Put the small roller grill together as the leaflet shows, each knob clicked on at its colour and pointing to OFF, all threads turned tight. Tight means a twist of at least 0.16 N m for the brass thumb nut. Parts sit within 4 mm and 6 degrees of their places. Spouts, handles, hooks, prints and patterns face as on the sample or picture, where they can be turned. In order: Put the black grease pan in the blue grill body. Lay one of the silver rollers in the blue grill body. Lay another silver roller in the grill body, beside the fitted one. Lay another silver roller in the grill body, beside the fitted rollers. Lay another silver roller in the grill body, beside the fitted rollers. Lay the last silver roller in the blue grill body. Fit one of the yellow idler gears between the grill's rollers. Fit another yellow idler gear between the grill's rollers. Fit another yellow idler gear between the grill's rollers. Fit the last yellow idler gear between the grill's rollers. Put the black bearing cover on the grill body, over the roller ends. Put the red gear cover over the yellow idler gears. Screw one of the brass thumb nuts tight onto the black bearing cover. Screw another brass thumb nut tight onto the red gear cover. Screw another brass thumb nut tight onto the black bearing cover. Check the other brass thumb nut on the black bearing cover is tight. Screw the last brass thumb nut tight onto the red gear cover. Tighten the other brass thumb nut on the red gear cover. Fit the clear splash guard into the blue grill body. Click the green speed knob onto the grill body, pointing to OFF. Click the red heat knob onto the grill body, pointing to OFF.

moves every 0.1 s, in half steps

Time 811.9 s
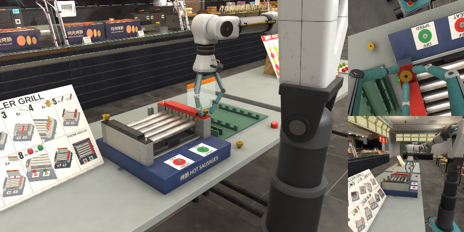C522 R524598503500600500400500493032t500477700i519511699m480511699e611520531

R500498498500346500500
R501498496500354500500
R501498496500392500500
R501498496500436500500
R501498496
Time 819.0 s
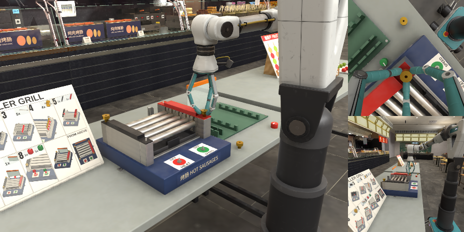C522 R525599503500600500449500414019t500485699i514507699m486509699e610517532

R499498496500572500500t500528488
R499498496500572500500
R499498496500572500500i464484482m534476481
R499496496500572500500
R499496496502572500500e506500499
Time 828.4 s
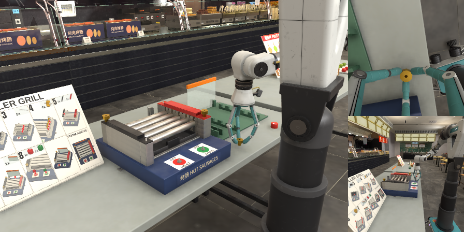C522 R558628506500600500507500400021t500483699i514509699m485508699e646531510

R465374477500454500500t500507498i490494496m511494496
R445368462500442500500t500508498i489493496m512493496
R439392457500444500500t500509497i487492495m514493495
R445420460500452500500
R452446465500460498500e454552498
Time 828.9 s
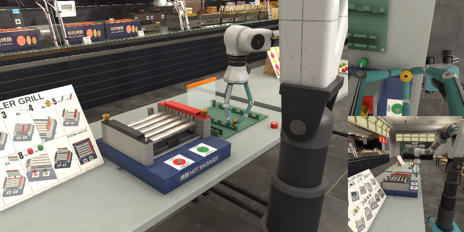C522 R549606501499600500539500408020t500484699i514508699m486509699e639530516

R454456467500464500500i487493495m513492495e454606455
R456462470500466500500e445652414
R449460463500462500500e424654409
R426452447500444498500e389602456
R396444431500424498500e356536521
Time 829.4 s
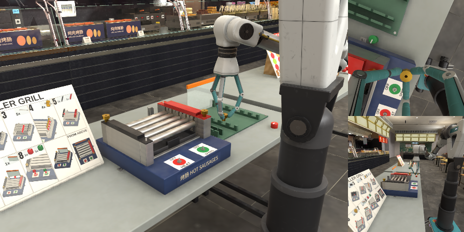C522 R539598494499600499562500421020t500484698i514509699m485509699e625554505

R374442420500408500500e332484562
R363446412500402500500e321448580
R361452408500400500500e317422580
R362456406500400500500e317400572
R360464406500402500500e316386557
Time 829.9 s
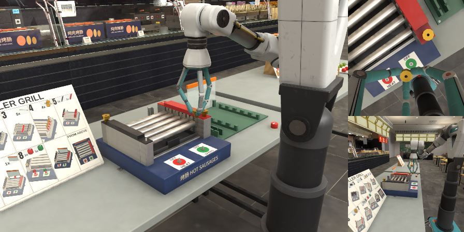C522 R513589478500600500597500474020t500484698i514509699m485509699e589547517

R358470406500406502500e319372542
R358480406498410502500e321364522
R361492410498418502500e337376500
R372512420498430500500e360416475
R394530433498444502500e396460461
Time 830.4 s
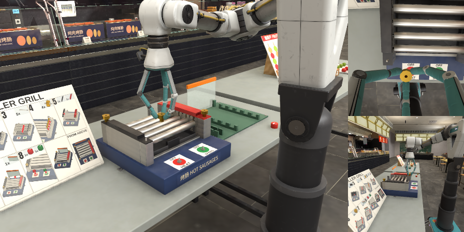C522 R486586461501600500594499533020t500484698i514509699m485508699e554524520

R428544452500460502500
R460546470500474502500
R484532486500486502500
hold
hold
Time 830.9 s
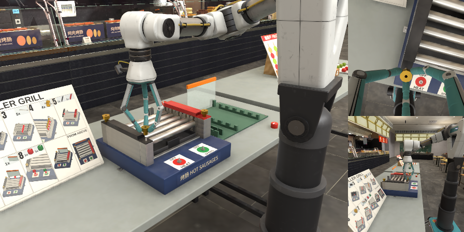C522 R476593455501600500587499550020t500484698i514509699m485508699e545524515

Rt500508498i487494496m514492495
hold
hold
R500506498500472500500
R498514498500450498500
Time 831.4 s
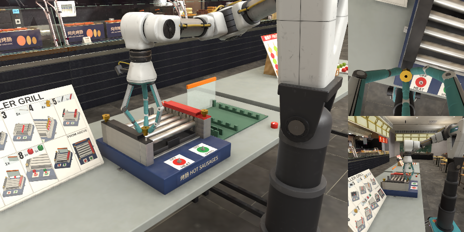C522 R476594455501600500585500552020t500483699i514509699m485508699e545524515

R498520498502450498500
R499520496
R501516496
hold
R500502498500498500500
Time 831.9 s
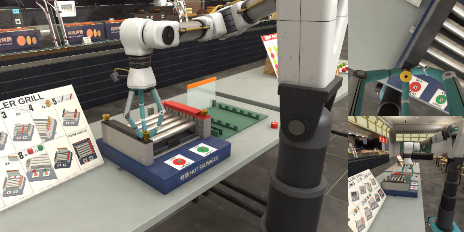C522 R476597455501600501572499569020t500484699i514509699m485508699e544523514

hold
hold
hold
R500500498500514500500t500510497i486492495m517492494
R500500498500534500500t500511497i485491494m518491493
R500500498500574500500
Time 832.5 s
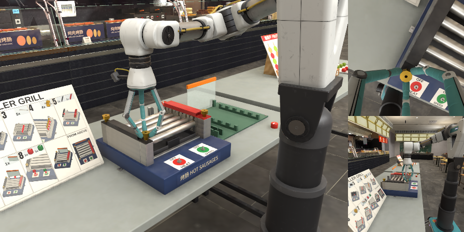C522 R476597455502600500576499565020t500484699i514508699m486509699e544524514

R500500500500614500500i484492494m518490493
R500500500500642500500
R500500500500656500500
R502500500500662500500
R502500498500664500500
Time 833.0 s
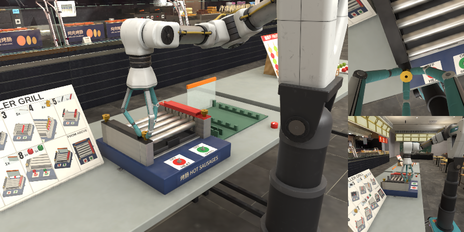C522 R476597455501600499599499484020t500484699i514509699m486509699e547531512

R502500498500666500500
R502500498500666498500e514534488
R503500496500666498500e512526489
R503500496500666498500e506508499
R503500496500666500500e506504501
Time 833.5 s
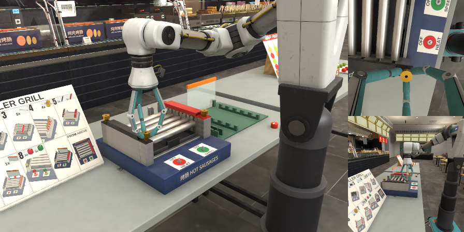C522 R477598455500600498530498405020t500484699i514509699m486509699e550538510

R503500496500666500500e504502501
R503500496500666500500i483493494m517489493e504506499
R501500494500666500500e503508496
R501500494500666500500e500500500
R501500494500664500500e498498500
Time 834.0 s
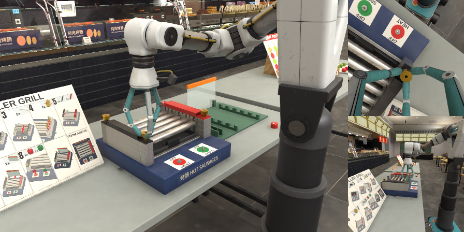C522 R477598455498600499428498431020t500484699i514509699m486509699e550539509

R499500496500664500500e496494501
R499500496500666500500e496494501
R499500496500666500500e494496499
R499500496500666500500e494490503
R499500496500666500500e494492501
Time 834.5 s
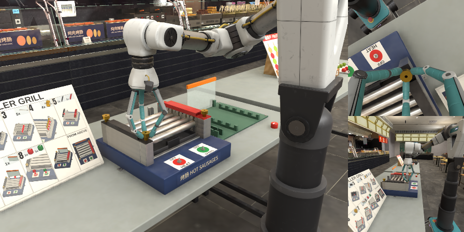C522 R477598455499600501406498533020t500484699i514509699m486509699e549538509

R498500498500666500500e496496499
R498500498500666500500e496494501
R498500498500666500500e500502498
R498500498500666500500
R498500498500658500500
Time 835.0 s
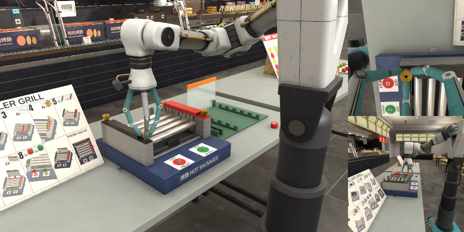C522 R477598455501600501487499599020t500484699i514509699m485509699e548538508

R498500498500616500500
R500500498500568500500
hold
hold
hold
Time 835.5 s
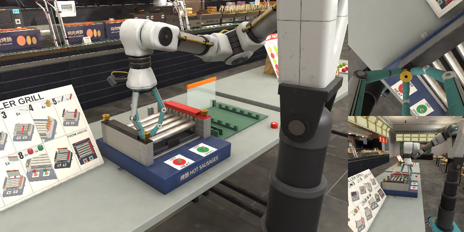C522 R476598455501600501538499593020t500484699i514509699m485509699e549542505

hold
R500500498502498500500t500508498i487494496m514492495
R500500498502492500500t500503500i496498499m505497499
R500500498500486500500t500499500i501500500m499500500e499490510
R500500498500472500500t500499500i501501500m499501500
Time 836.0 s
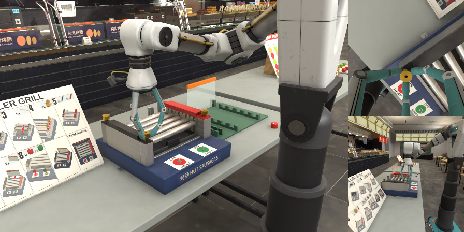C522 R476598455501600501534499594023t500483699i515510699m484509699e549542505

R500500498500432500500t500498500i502501500m499501500
R501500496500390500500t500498500i502501500m499501500
R501498496500358500500t500497500i503501500m498502500e494448531
R500496498500342500500i502501500
R500496498500336500500
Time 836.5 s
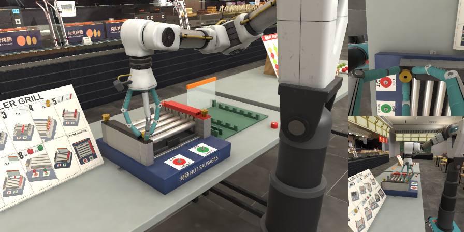C522 R476598455500600502459498591029t500479699i518511699m481511699e547535510

R502498498498334500500i501500500
R502498498498334500500t500499500i501500500e494446527
R502498498498334500500
R500498498500334500500t500499500i501500500m499500500
R500498498500332500500
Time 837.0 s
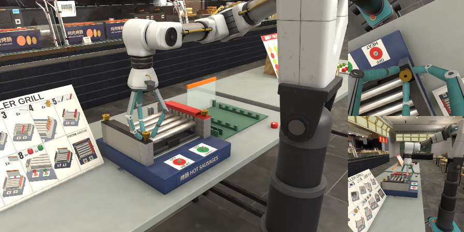C522 R476598455499600500400499503031t500478699i519511699m481511699e546525515

R500498498500332500500e490448517
R500498498500332498500
R500496498500334500500
R500496498500334500500
R501498496500334500500
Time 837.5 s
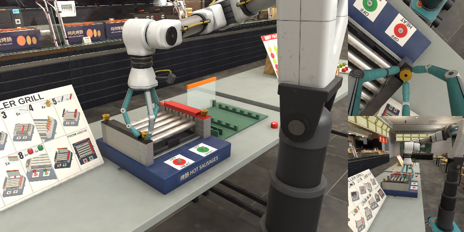C522 R476598455499600499453499412032t500478699i519511699m480511699e544516517

R502498498502332500500e487454506
R501498496502332500500
R500498498502332500500
R501498496500334500500
R500498498500334500500
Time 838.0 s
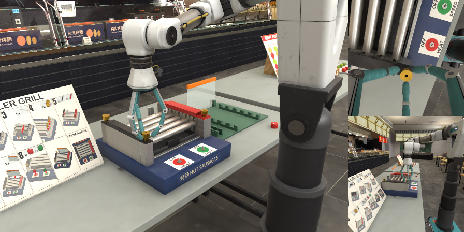C522 R477598455500600499559499419032t500478699i519511699m480511699e541508518

R500498498500334500500e492462503
R502498498502332500500
R502496498502332500500
R503498496500332500500
R500496498500334500500e490462499
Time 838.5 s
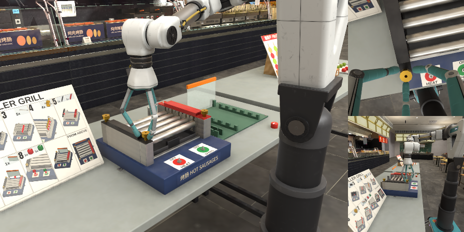C522 R477598455500600500598500517032t500478699i519511699m480511699e539501518

R501498496500342500500
R500498498500382502500
R501498496
hold
hold
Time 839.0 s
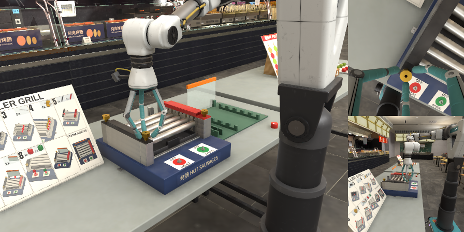C522 R477598455500600500570500571032t500478699i519511699m480511699e537496517

R500498498500496500500
hold
hold
hold
R501498496500504500500t500502500i498499500m502499500
R501498496500508500500t500504500i496498500m504498500
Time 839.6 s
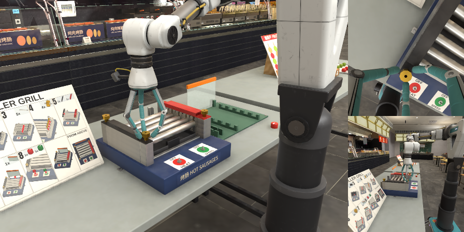C522 R477598455500600499570501572030t500479699i518511699m481511699e537496518

R501500496500514500500t500504500
R500500498500528500500t500504500i496498500m504498500
R500498498500566500500t500504500i496498500m504497500
R500498498500608500500t500505500i500500501m500499500
R500498498500642500500t500505499i494497498m507496498e510526503
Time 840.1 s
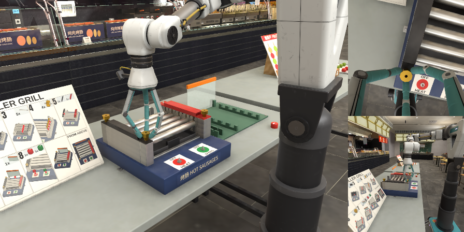C522 R477597455500600499592501540023t500483700i516509700m484510700e538498518

R500500498500658498500t500510496i486492494m514492494
R502500498500664498500t500515493i478487490m522487490
R500498498500666498500t500517493i478487490m522487490
R501498496502668500500t500516494i478488491m522488491
R500496498502668500500
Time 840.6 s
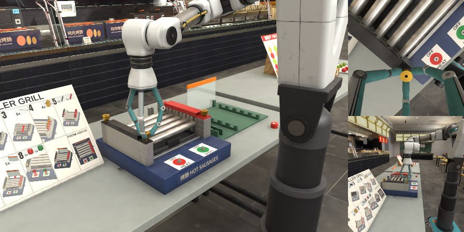C522 R477598455500600500578500437019t500484698i514508699m486508699e540505518

R503498496500668500500e512534500
R501498496500668500500
R501496496500668500500
R501498496500668500500
R501496496500668500500
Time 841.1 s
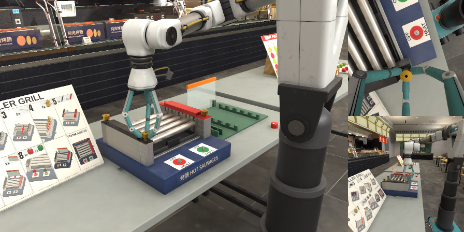C522 R477598455500600500477500403019t500484698i514508699m486508699e542512518

R501498496500668500500
R501498496500668500500e513540494
R501498496500668500500
R501498496500668500500
R501498496500668500500
